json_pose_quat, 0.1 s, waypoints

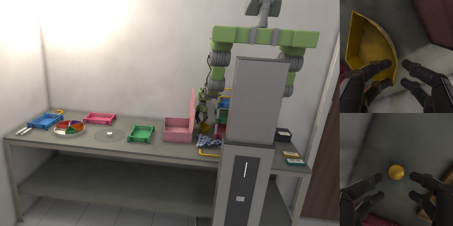R 537 -144 814, 0 0 -100, -88 -48 0, 44, tips 18 -30 147, 18 30 147, -18 29 146, -18 -30 146. L 543 252 825, 0 0 -100, 43 90 0, 16, tips 18 16 147, 18 -16 147, -18 -16 146, -18 16 147. Base. Camera -1475 322 1635, 93 9 -35, 11 -99 5
{"right": {"position": [0.537, -0.144, 0.814], "rotation": [0.001, -0.860, 0.511, 0.000], "gripper": 0.044, "thumb": [0.018, -0.030, 0.147], "index": [0.018, 0.030, 0.147], "middle": [-0.018, 0.029, 0.146], "ring": [-0.018, -0.030, 0.146]}, "left": {"position": [0.543, 0.252, 0.825], "rotation": [0.001, -0.222, -0.975, 0.000], "gripper": 0.016, "thumb": [0.018, 0.016, 0.147], "index": [0.018, -0.016, 0.147], "middle": [-0.018, -0.016, 0.146], "ring": [-0.018, 0.016, 0.147]}, "base": [0.000, 0.000, 0.000]}

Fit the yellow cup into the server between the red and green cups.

{"right": {"position": [0.536, -0.146, 0.802], "rotation": [0.001, -0.859, 0.512, 0.000]}, "left": {"position": [0.542, 0.250, 0.815], "rotation": [0.000, -0.214, -0.977, -0.001], "thumb": [0.018, 0.016, 0.146], "middle": [-0.018, -0.017, 0.147], "ring": [-0.018, 0.015, 0.147]}, "base": [-0.001, 0.000, 0.000]}
